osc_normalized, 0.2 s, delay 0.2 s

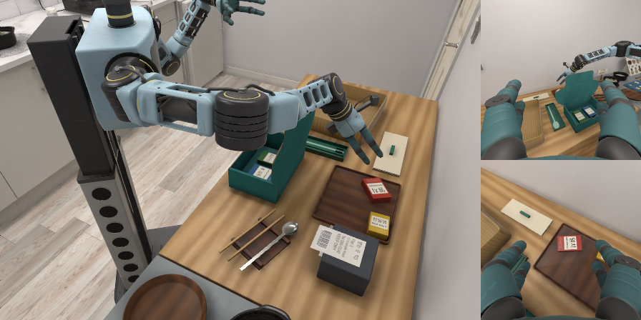R 653 -250 185, 64 -4 -77, -11 -99 -4, 99, tips 19 -58 131, 19 58 131, -19 58 131, -19 -58 131. L 419 228 405, 46 -88 -7, -89 -46 -4, 112, tips 19 66 131, 19 -66 131, -19 -66 131, -19 66 131. Base. Camera 183 -888 730, 14 75 -65, 98 -19 0

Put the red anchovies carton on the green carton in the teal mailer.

[0.100, -0.063, -0.170, -0.012, -0.029, 0.008, -0.79, 0.000, 0.000, 0.000, 0.000, 0.000, 0.000, 0.000, 0.000, 0.000, 0.000, 0.000, 0.000, 0.000, 0.000, 0.000, 0.000, 0.000, 0.000, -1.00, 0.000, 0.000, 0.000, 0.000, 0.000, 0.000, 0.000, 0.000, 0.000, 0.000, 0.000, 0.000, 0.000, 0.000, 0.000]
